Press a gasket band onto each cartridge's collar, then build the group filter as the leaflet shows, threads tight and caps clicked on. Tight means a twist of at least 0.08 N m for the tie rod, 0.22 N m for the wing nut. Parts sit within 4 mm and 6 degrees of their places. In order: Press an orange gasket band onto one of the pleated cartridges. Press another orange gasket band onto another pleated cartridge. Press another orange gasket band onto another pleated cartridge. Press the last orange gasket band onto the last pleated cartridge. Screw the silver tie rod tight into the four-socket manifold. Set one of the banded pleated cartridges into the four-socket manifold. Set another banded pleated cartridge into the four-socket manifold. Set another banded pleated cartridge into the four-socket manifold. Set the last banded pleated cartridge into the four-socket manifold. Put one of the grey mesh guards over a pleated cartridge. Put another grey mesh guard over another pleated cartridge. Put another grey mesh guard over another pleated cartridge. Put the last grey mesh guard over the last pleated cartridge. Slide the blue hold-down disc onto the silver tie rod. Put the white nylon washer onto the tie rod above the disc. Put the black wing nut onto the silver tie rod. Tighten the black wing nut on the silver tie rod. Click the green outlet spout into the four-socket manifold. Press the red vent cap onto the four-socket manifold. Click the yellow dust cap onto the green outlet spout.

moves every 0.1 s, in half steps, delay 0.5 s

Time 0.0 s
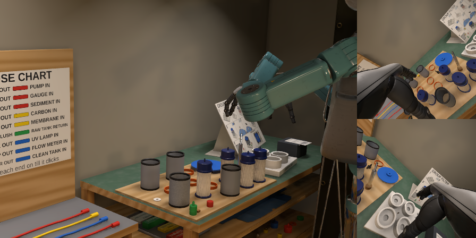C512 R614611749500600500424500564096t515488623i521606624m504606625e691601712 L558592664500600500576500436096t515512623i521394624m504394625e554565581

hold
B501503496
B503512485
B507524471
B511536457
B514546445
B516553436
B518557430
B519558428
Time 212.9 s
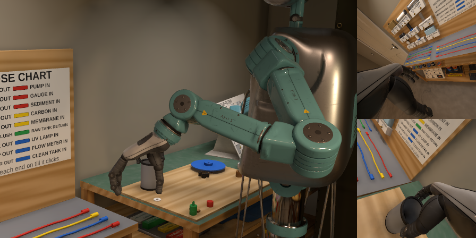C512 R474645682500600500405500530075t515502624i523592625m507592625e570591674 L476604500500600499600500507077t515499624i524407626m507407626e565569470

hold
hold
hold
hold
R500474500500502500500
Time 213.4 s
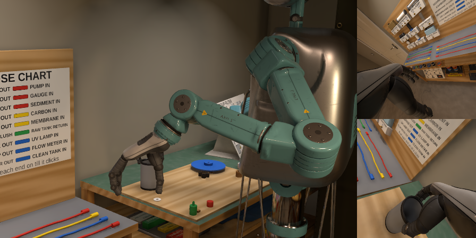C512 R474645682500600500405500530069t515505625i524590626m507590625e570591674 L476604500500600499600500507077t515499624i524407626m507407626e565569470

R500446500500504500500
R500416500500508500500
R500398500500512500500
R500388502500516500500
R503386503500516498500
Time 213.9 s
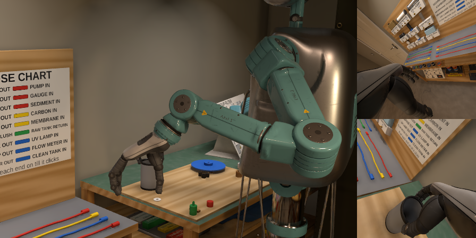C512 R474645683500600500405500530069t515505624i524589625m507589625e570591674 L476604500500600499600500507077t515499624i524407626m507407626e565569470

R511388506500516498500
R519390512500516500500e482472522
R535396521500516500500
R550404530500514498500
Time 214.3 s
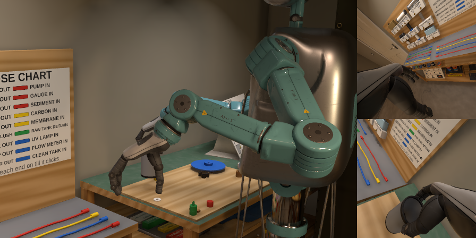C512 R474629682499600500406499535069t515505624i524588625m507589625e569590676 L476604500500600499600500507077t515499624i524407626m507407626e565569470

R566420539500514498500
R578436546500516498500
R587456553500516498500
R594472555500516498500
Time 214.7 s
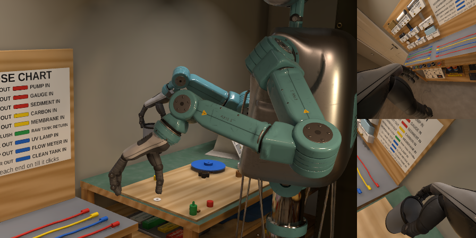C512 R476606684499600500411499546069t515505624i524588625m507589625e566585679 L476604500500600499600500507077t515499624i524407626m507407626e565569470

R596484557500516498500
R598492556500516498500
R599498558500514498500
R599500558500514498500
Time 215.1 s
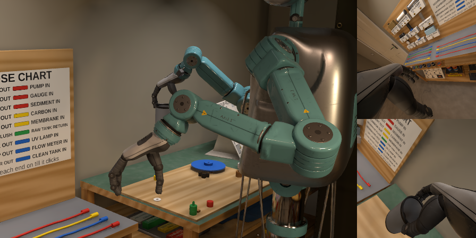C512 R487590690499600500416499554069t515505624i524588625m507589625e569582686 L476604500500600500600500507077t515499624i524407626m507407626e565569470

R599502558500516498500
R597502559500516500500e603484533
R596500557502516500500e622462545
R598498556502516498500e627448540
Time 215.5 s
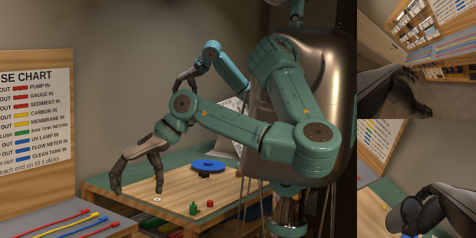C512 R509585703499600500424500565069t515505624i524588625m507589625e582584692 L476604500500600500600500507077t515499624i524407626m507407626e565569470

R598500556500516498500e609464513
R596500557500516500500
R596500557500516500500
R596500557500516498500
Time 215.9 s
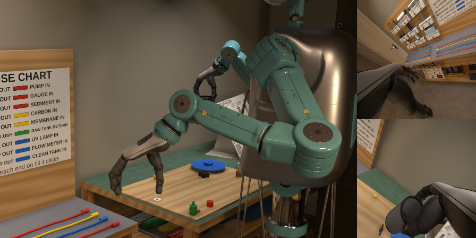C512 R529585715499600500431500572069t515505624i524588625m507589625e601585697 L476604500500600500600500507077t515499624i524407626m507407626e565569470

R596500557500516498500
R596500557500516498500
R598502556500516498500
R599502558500516498500
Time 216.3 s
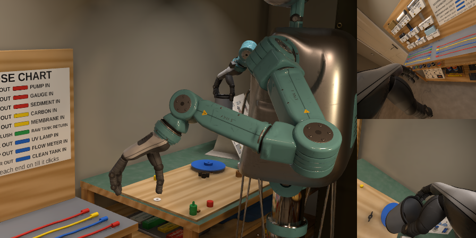C512 R547585725500600500439500579069t515505624i524588625m507589625e624578700 L476604500500600500600500507077t515499624i524407626m507407626e565569470

R599502558502516498500
R598502556502516498500
R596502557500516500500
R596502557500516500500
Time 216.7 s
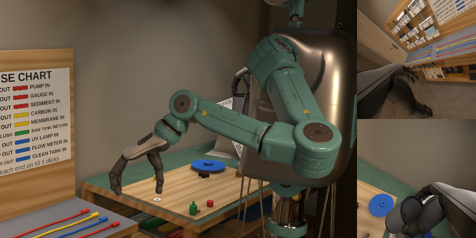C512 R570584738499600500449500586069t515505624i524588625m507589625e635580694 L476604500500600500600500507077t515499624i524407626m507407626e565569470

R596504557500516498500
R596510555502516498500
R582530548502514498500
R565554537502514500500
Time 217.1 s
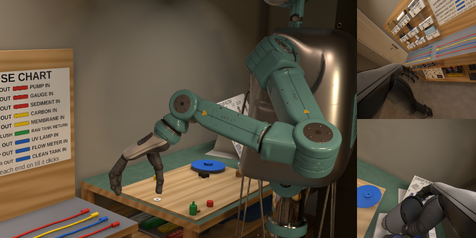C512 R590585750500600500459500591069t515505624i524588625m507589625e641581689 L476604500500600500600500507077t515499624i524407626m507407626e565569470

R540564522500512500500
R517560511500510498500
R503538503
R500516500502502500500
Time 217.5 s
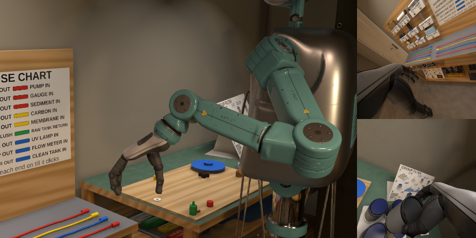C512 R608585761499600499468500595069t515505624i524588625m507589625e644580688 L476604500500600500600500507077t515499624i524407626m507407626e565569470

hold
hold
hold
hold
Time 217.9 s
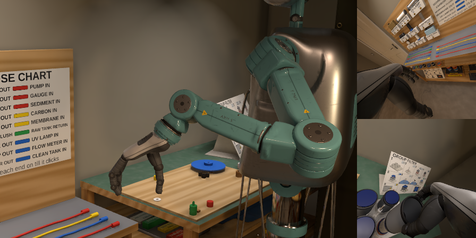C512 R620596767499600499477501597069t515505624i524588625m507589625e644583684 L476604500500600499600500507077t515499624i524407626m507407626e565569470

hold
R500514498
R500530498500500502500t501511500i498494500m500496500
R500542498
R500548500
R500566500
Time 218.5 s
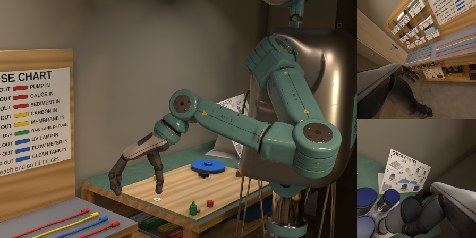C512 R620599768500600500478500598069t515505624i524588625m507589625e644584683 L476604500500600499600500507077t515499624i524407626m507407626e565569470

R500586500
R500592500
R500584500
R500566500
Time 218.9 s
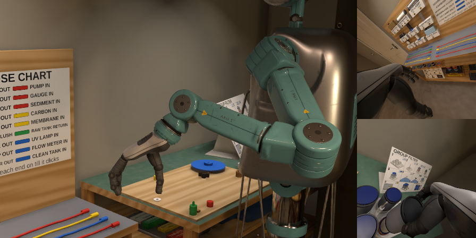C512 R620604767499600500479500598069t516505624i523589625m507589625e643586681 L476604500500600499600500507077t515499624i524407626m507407626e565569470

R500546500
R500522500
hold
hold
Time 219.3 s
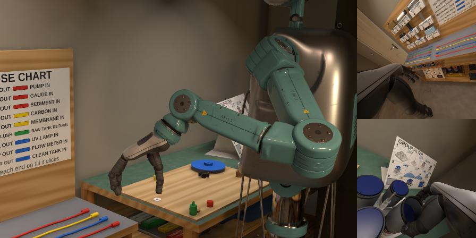C512 R620621767499600500479500598069t516505624i523589625m507589625e641590676 L476604500500600499600500507077t515499624i524407626m507407626e565569470

hold
Rt500506500i500497500m500498500
Rt500501500i500501500m500500501
Rt500499500m500501500
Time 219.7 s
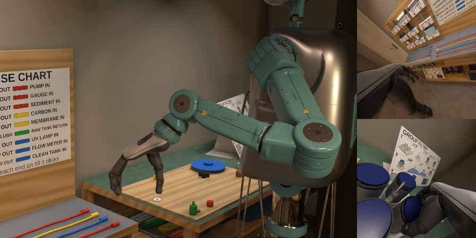C512 R620631767499600500478499598069t516505624i523589625m507589625e639592674 L476604500500600499600500507077t515499624i524407626m507407626e565569470

R500500500t500498500i500502500m500502500
Rt500498500i500502500m500502499
Rt500497500i500503500m500503500
Rt500494500i500506500m500506500
R500494500
R500474500i501503500
R496450499500498500500
R474436493500496500500
R450438488500496500500t500503500i500496500m500497500
R420462483500494498500t500509500i500491500m500491500
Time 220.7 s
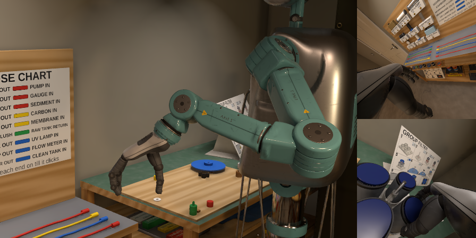C512 R620631767499600500478499598078t516500624i523594625m507593625e639592674 L476604500500600499600500507077t515499624i524407626m507407626e565569470

R399484477500492498500t499512500i500487500m500488500
R388496475500492500500t499512500i500487500m500488500
R386500476498492502500t500510500i500494500m500495500
R386502474498492500500t500504500i500496500m500495500
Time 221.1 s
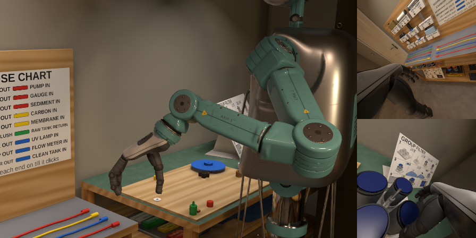C512 R618622767499600501477499597085t516497624i524597625m507597625e640591675 L476604500500600499600500507077t515499624i524407626m507407626e565569470

R386500474500492500500t500503500
R386500474500492500500i500498500m500498500
R388502475500492502500t500501500m500498500
R388510475500492500500t500502500i500498500
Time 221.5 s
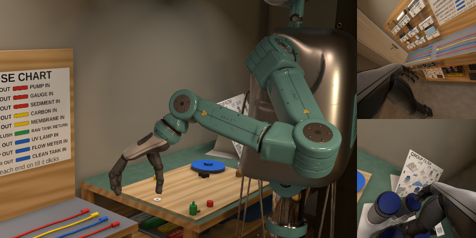C512 R599617762500600501473499596062t515508624i524584625m507585625e635593677 L476604500500600499600500508077t515499624i524407626m507407626e565569470

R390522475500492500500t500506500i500496500m500496500
R394538476500492500500t500501500i500501500m500499500
R403554478498492502500t500499500i500501500m500501500
R418574481500492502500i500502500
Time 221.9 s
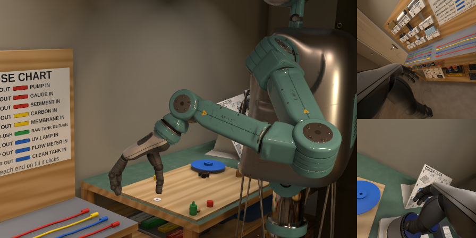C512 R575617757500600500467500595052t515513624i524580625m507581625e624595681 L476604500500600499600500507077t515499624i524407626m507407626e565569470

R435590484500492502500m500501500
R455604489500492500500
R472606494500492500500
R487594497
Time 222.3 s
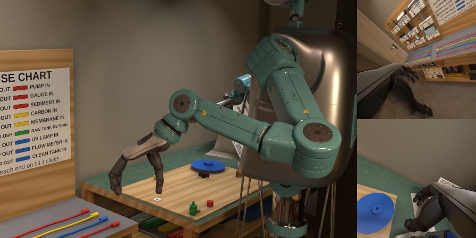C512 R552621752501600500462500593046t515517625i524577625m507578625e611596682 L476604500500600499600500507077t515499624i524407626m507407626e565569470

R496572499500496502500
R500542498
hold
hold
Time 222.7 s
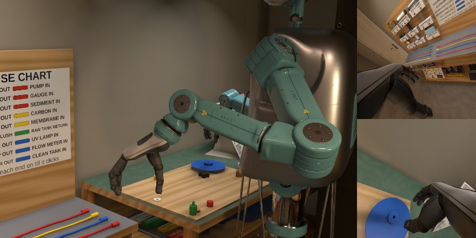C512 R538639749500600500457500590050t515514624i524579625m507580625e602598679 L476604500500600499600500507077t515499624i524407626m507407626e565569470

hold
hold
hold
R502518502
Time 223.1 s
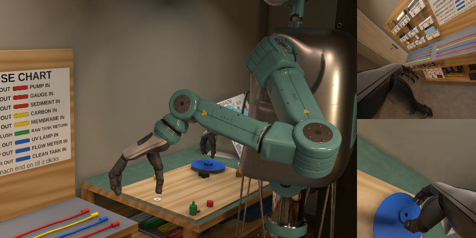C512 R535654748500600499454501589050t515514624i524579625m507580625e600599678 L476604500500600499600500507077t515499624i524407626m507407626e565569470

R502536502
R500544502
R500538500
R500522500
R500508500
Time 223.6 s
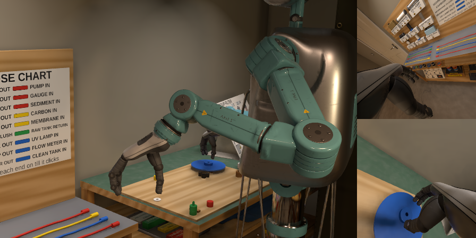C512 R536654748500600500454500589050t515514624i524579625m507580625e600599677 L476604500500600499600500507077t515499624i524407626m507407626e565569470

hold
Rt500503500i500497500m500497500
Rt500509500i500492500m500492500
Rt500512500i500488500m500488500
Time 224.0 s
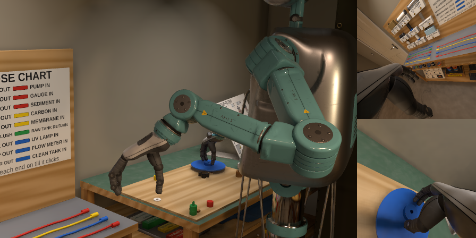C512 R536662748500600499454501589050t515514624i524579625m507580625e598599677 L476604500500600499600500507077t515499624i524407626m507407626e565569470

Rt500512500i500488500m500488500
Rt500500499i500495500m500495500
Rt501506498i499499499m500500499
Rt501514496i499497498m499498497
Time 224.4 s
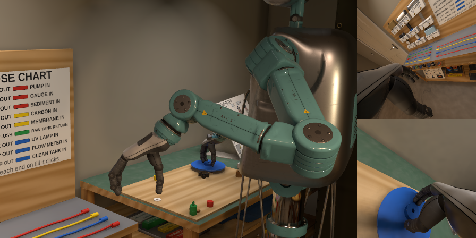C512 R536663749500600500454500589047t515516625i524578625m507578625e598599677 L476604500500600499600500507077t515499624i524407626m507407626e565569470

Rt502520495i499495498m499496497
Rt502517496i499493498m500494498
Rt502517496i499490498m500492498
hold
